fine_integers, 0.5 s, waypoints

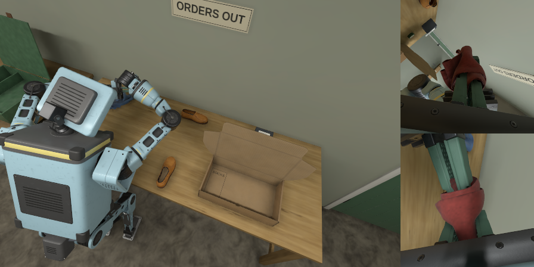R 602 -136 255, 57 8 -81, 78 24 58, 22. L 587 -107 264, 25 -97 7, 59 21 78, 4. Base. Camera -269 -641 1071, 60 6 -79, 19 -98 6
60179,-13643,25512,16028,21032,6036,2249,58669,-10744,26414,13530,6746,-3341,381,0,0,0

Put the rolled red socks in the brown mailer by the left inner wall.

59994,-13415,25504,15963,21055,6060,1615,58728,-10921,26505,13493,6749,-3340,7,1,2,0
